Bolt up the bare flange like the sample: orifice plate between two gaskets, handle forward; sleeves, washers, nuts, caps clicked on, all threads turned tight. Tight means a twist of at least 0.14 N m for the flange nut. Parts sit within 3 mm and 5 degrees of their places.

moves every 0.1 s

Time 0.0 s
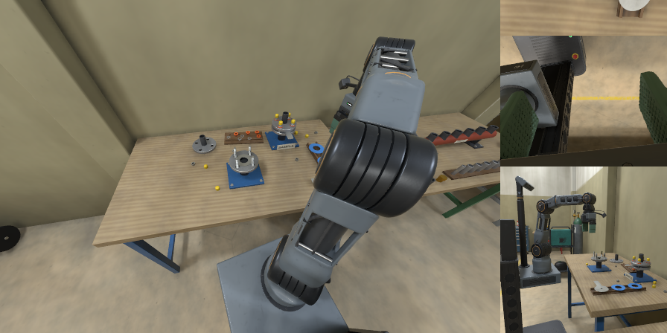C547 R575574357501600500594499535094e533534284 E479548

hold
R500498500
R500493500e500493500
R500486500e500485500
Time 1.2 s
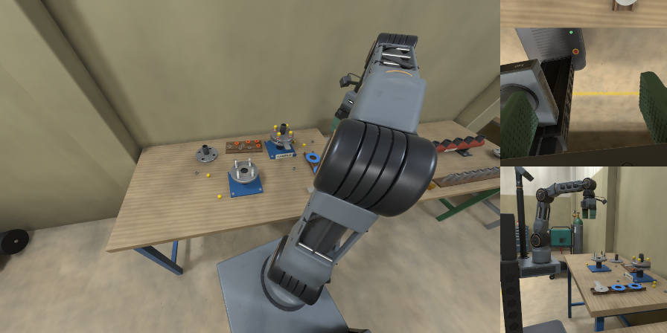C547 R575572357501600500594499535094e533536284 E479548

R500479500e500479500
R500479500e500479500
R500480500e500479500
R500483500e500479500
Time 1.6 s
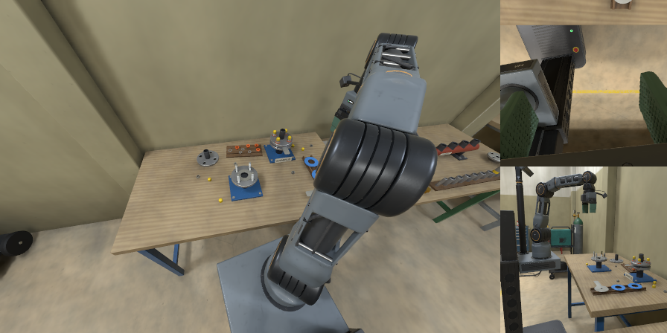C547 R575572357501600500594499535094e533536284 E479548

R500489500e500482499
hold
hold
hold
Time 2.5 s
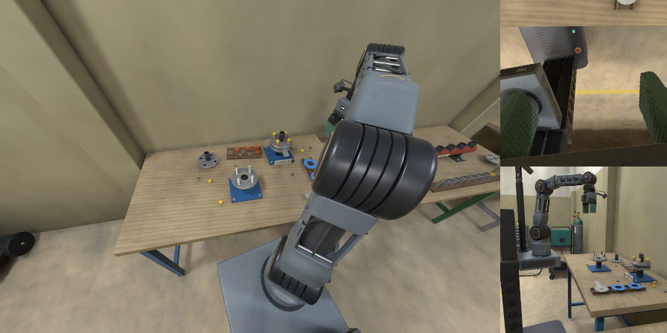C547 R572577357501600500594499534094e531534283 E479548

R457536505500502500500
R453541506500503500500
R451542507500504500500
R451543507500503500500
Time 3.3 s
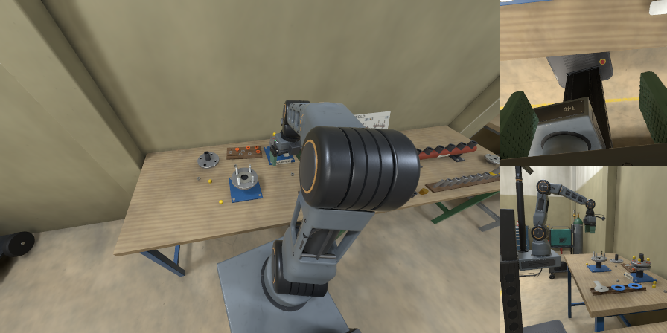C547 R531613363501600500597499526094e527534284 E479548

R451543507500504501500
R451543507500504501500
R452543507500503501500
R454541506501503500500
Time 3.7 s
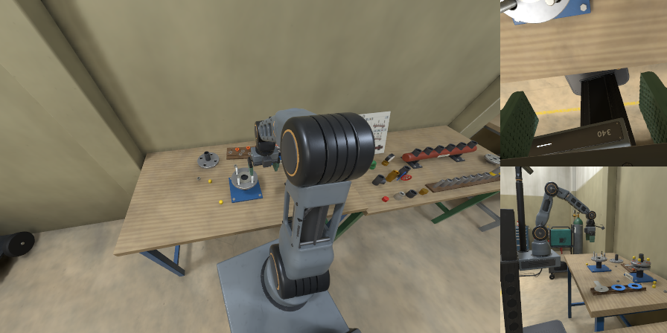C547 R510631366500600500598500521094e523537296 E479548

R457538506501503500500
R467529505
R478519504500501501500
R488510503500501501500
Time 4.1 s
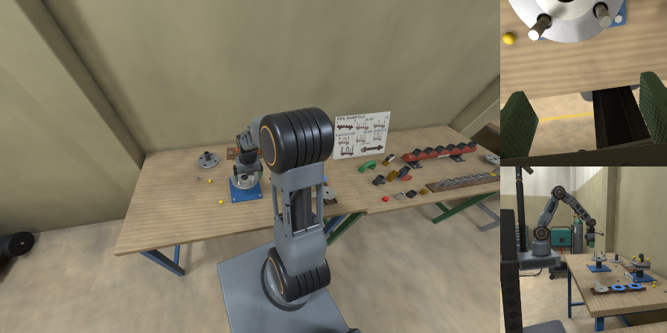C547 R497643367501600500598499519094e516541305 E479548

R494505502
hold
hold
R500500500
hold
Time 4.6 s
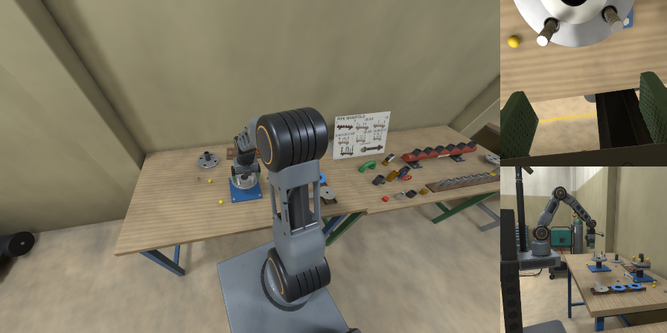C547 R494645368500600500598500518094e515542307 E479548

R502500500
R512497503
R524495506
R539501511
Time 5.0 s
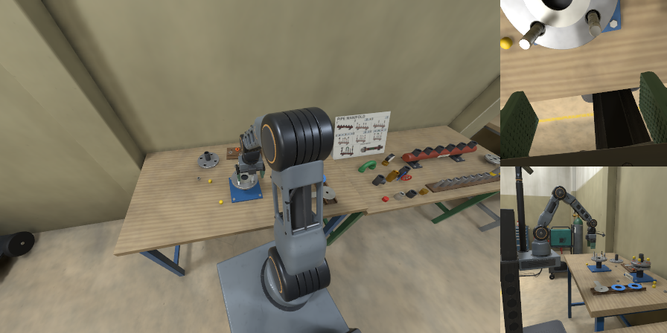C547 R499644369500600500598500518094e517541306 E479548

R550511513
R557518515
R559520516
R559520516
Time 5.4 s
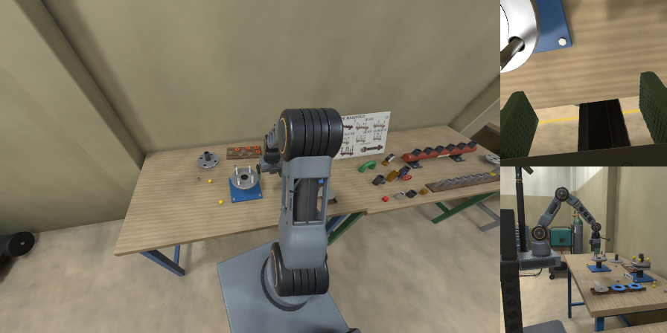C547 R522651375500600500598500518094e525544313 E479548

R559520516
R559520516
R559520516
R559520516
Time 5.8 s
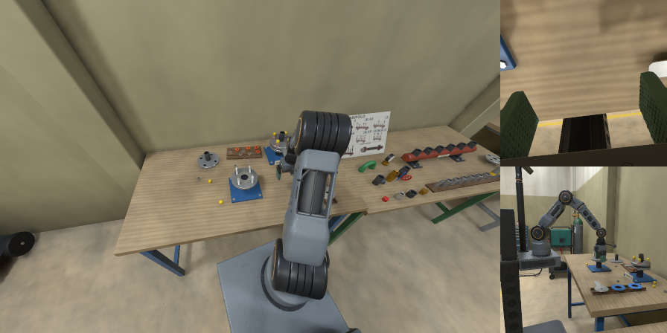C547 R550660383500600500598500518094e536551322 E479548

R559520516
R559520516
R559520516
R559520516
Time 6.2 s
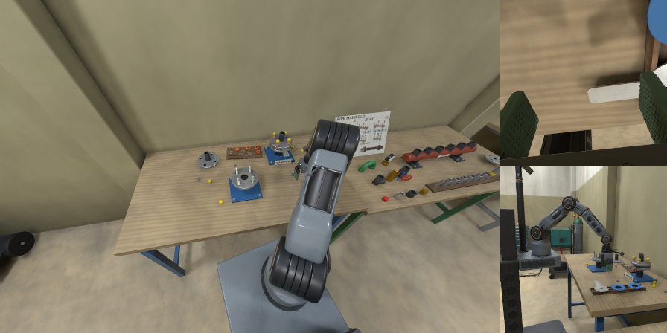C547 R575668389500600499598500518094e549562329 E479548

R558520516
R556520515
R550519514
R537516511
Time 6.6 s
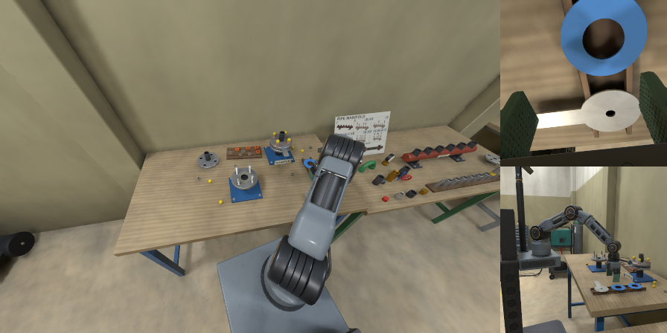C547 R595675394500600499598500518094e561577334 E479548

R523512507
R511508504
R505505502
R502503501501500500500
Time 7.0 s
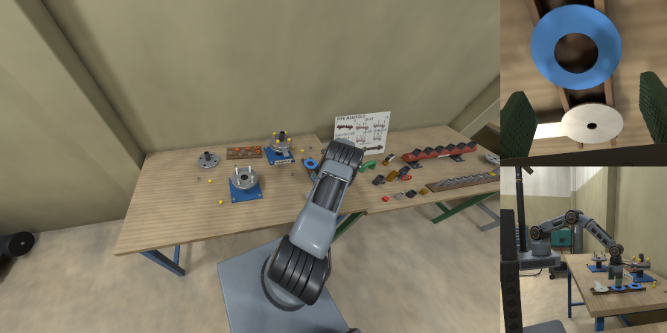C547 R601679396500600500598500518094e565584335 E479548

hold
hold
hold
R497507509
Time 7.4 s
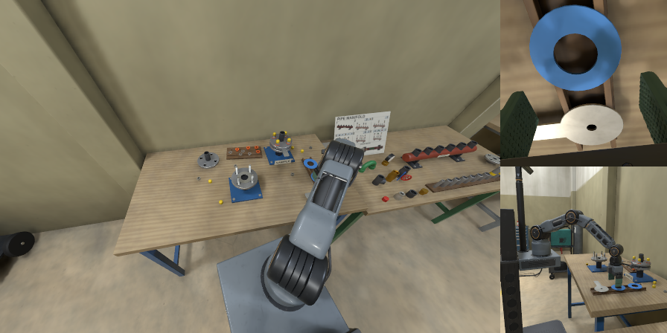C547 R601680396500600500598500518094e565584335 E479548

R495514516
R495518517
R497516512
R498512507
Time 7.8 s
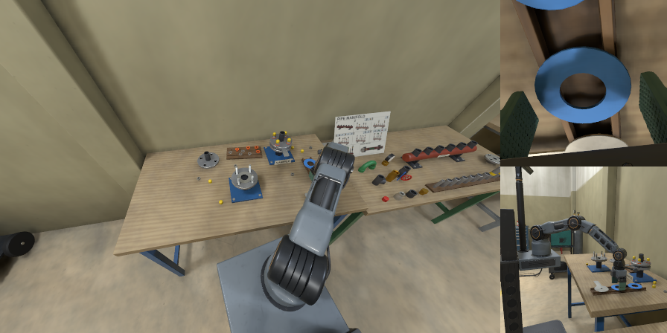C547 R600687403500600500598500518094e564593339 E479548

R499508503
R500504500
hold
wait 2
R500500500500500500460
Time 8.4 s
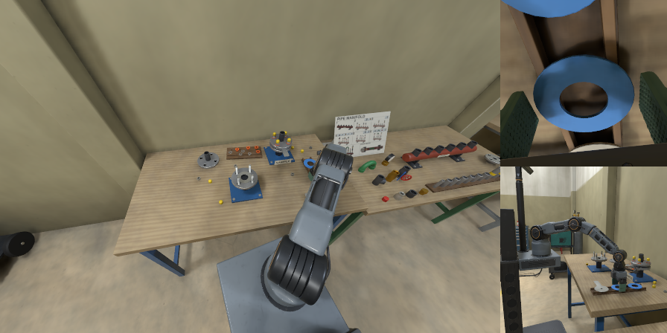C547 R600688403500600500598500518094e564595339 E479548

R500500500500500500460
R500500500500500500460
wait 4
R500500500500500500460
R500500500500500500490
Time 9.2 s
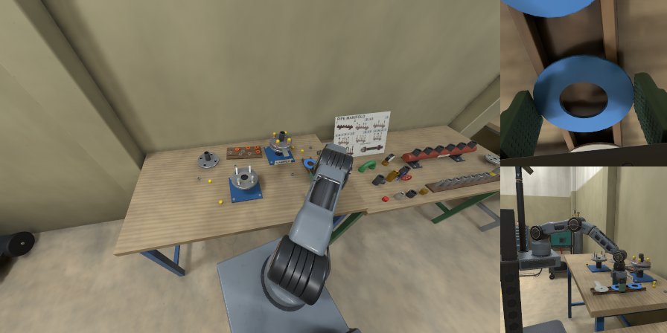C547 R600688403500600500598500518085e564595339 E479548

R500500500500500500490
R500500500500500500490
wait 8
R497488500
R492477499
R475473497
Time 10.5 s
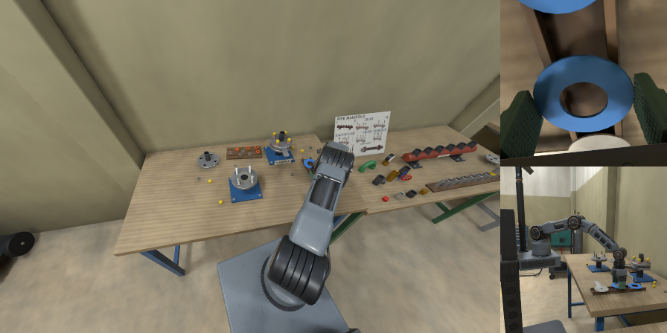C547 R598684403500600500598500518085e563591339 E479548

R457477494
R446478493
R443477491499500500500
R443477491
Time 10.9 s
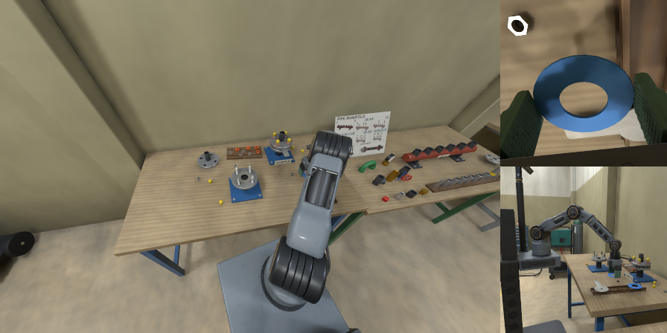C547 R581675400501600501598499518085e553574336 E479548

R443477492
R443477492
R443477492
R443477492
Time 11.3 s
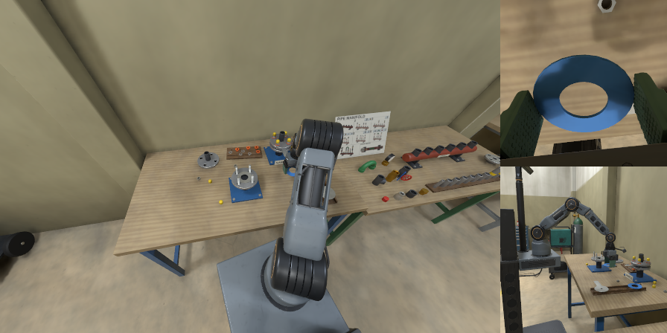C547 R554664396501600500598499518085e540562332 E479548

R443478492
R443478492
R443477492
R443477492
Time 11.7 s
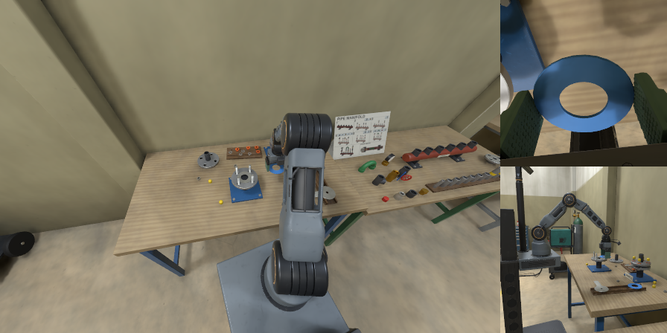C547 R530655393501600500598499518085e528554326 E479548

R442478492
R442481493
R442485492
R446495493
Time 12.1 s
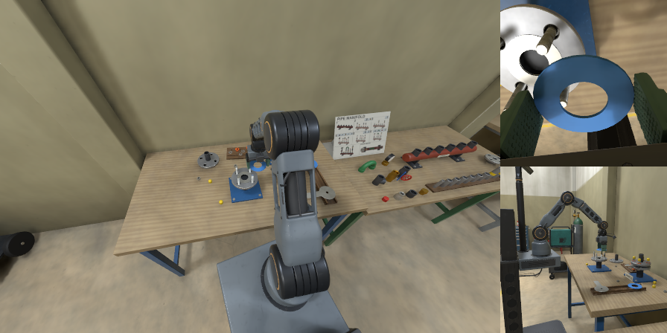C547 R508648390501600500598499518085e518550321 E479548

R453506494
R471514496
R487516498
R497512499
